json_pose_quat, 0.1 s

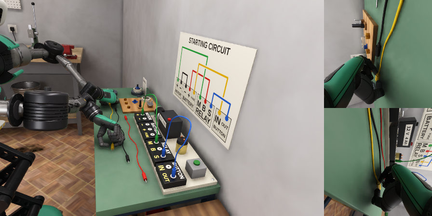R 493 -26 2, 4 -74 -67, 100 5 0, 7, tips 17 31 106, 18 64 108, 6 44 74, -10 40 66, -21 39 59. L 474 395 2, -8 74 -67, -99 -12 -1, 7, tips 17 -32 106, 18 -64 108, 6 -43 74, -10 -40 66, -21 -39 59. Base. Camera 507 -683 482, 23 88 -41, 97 -21 9
{"right": {"position": [0.493, -0.026, 0.002], "rotation": [0.295, 0.632, 0.660, -0.279], "gripper": 0.007, "thumb": [0.017, 0.031, 0.106], "index": [0.018, 0.064, 0.108], "middle": [0.006, 0.044, 0.074], "ring": [-0.010, 0.040, 0.066], "little": [-0.021, 0.039, 0.059]}, "left": {"position": [0.474, 0.395, 0.002], "rotation": [0.276, -0.684, 0.605, 0.300], "gripper": 0.007, "thumb": [0.017, -0.032, 0.106], "index": [0.018, -0.064, 0.108], "middle": [0.006, -0.043, 0.074], "ring": [-0.010, -0.040, 0.066], "little": [-0.021, -0.039, 0.059]}, "base": [0.000, 0.000, 0.000]}

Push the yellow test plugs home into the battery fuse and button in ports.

{"right": {"position": [0.493, -0.026, -0.002], "rotation": [0.293, 0.630, 0.661, -0.282], "gripper": 0.005, "thumb": [0.018, 0.035, 0.106], "index": [0.017, 0.064, 0.108], "middle": [0.006, 0.044, 0.075]}, "left": {"position": [0.474, 0.395, -0.002], "rotation": [0.271, -0.683, 0.607, 0.303], "gripper": 0.002, "thumb": [0.018, -0.035, 0.106], "index": [0.019, -0.058, 0.107]}}
